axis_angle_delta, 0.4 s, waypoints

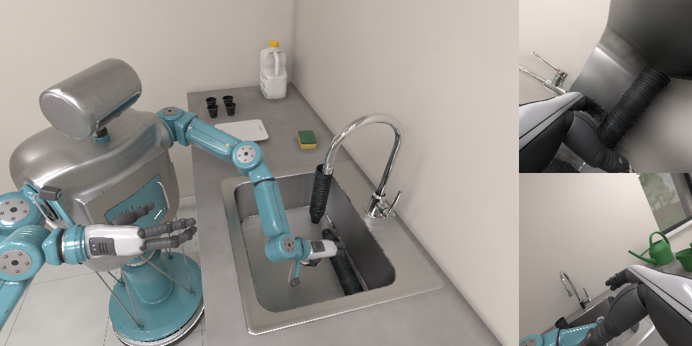R 451 -97 1178, 6 95 -31, 99 -2 15, 96, tips 15 -12 123, 21 106 124, 4 106 125. L 703 237 796, 11 40 -91, -69 -63 -36, 78, tips 15 0 125, 21 -93 125, 4 -94 125. Camera 792 -307 1589, -41 64 -65, 85 53 -1

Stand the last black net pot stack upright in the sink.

right position: 0.0 0.0 0.0; rotation: 0.31 0.47 -0.83 0.1
left position: 2.3 1.6 0.6; rotation: -0.56 0.81 0.16 0.1; thumb: 0.0 0.1 0.0; index: 0.0 0.0 0.0; middle: 0.0 0.0 0.1
